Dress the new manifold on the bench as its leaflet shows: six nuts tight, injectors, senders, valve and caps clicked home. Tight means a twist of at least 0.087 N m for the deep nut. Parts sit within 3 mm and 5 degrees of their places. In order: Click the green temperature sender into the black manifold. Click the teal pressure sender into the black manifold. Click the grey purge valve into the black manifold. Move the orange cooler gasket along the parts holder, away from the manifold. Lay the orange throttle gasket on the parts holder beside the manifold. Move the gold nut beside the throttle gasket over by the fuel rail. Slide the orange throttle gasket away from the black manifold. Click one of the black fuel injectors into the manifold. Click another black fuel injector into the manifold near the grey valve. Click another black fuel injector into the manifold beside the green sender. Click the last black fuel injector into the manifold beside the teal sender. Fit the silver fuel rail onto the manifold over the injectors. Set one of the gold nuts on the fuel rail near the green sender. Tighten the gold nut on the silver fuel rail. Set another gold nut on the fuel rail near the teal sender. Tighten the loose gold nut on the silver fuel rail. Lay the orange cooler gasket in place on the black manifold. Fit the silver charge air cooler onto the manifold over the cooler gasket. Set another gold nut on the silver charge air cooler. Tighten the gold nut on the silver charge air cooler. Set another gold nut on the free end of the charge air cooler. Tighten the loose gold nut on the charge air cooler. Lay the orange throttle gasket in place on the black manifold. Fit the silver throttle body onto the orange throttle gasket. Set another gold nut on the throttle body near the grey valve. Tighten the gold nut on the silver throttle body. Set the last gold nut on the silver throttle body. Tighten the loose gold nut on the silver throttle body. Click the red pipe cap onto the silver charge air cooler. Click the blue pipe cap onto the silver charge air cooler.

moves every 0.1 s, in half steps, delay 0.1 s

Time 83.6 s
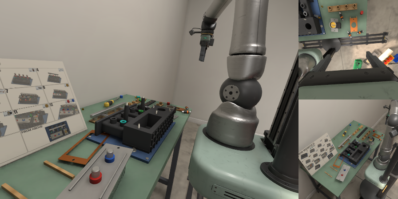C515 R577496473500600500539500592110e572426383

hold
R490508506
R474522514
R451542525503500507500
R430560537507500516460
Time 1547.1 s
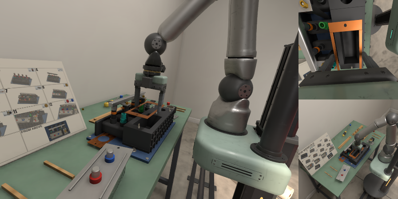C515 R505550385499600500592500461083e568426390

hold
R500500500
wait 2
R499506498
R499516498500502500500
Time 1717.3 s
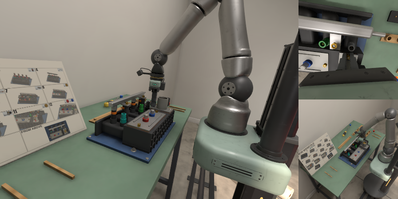C515 R512558426500600500518500598010e566429411

R501500502500552500500
R502500500500518500500
hold
R500500500500500500500
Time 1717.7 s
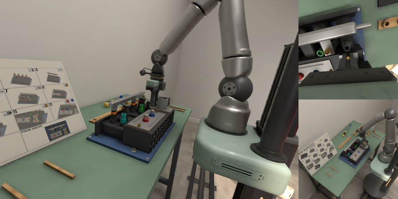C515 R512558426500600500550500586009e566429409

hold
R500500500500506500500
R502500500500538500500
R502500500500566500500
R500500500500550500500
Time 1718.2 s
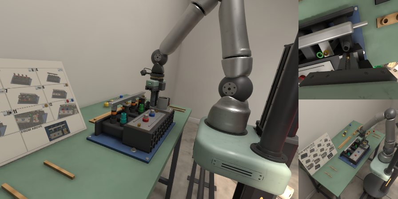C515 R512558426500600500561500579009e566429409

R500500500
hold
hold
R500500500500502500510
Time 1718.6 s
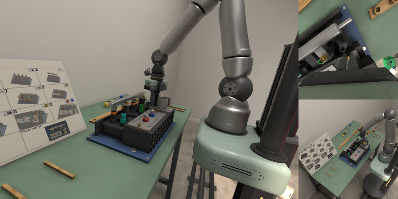C515 R512558426500600500576500565009e566428408

R500500500500502500505
hold
hold
R500500500500478500500
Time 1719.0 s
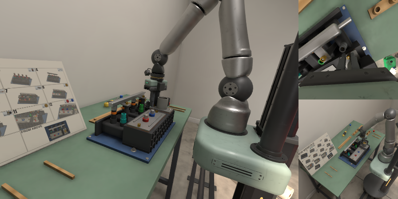C515 R512558426500600500577500564014e566428408

R498500500500442500500
R499500498500418500500
R499500498500410500500
R500500498500408500500
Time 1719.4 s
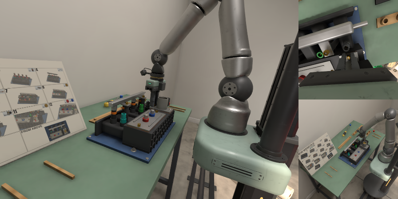C515 R512558426500600500548500588014e566429409

R500500498500408500500
R500500498500428500486
R500500500500466500500
hold
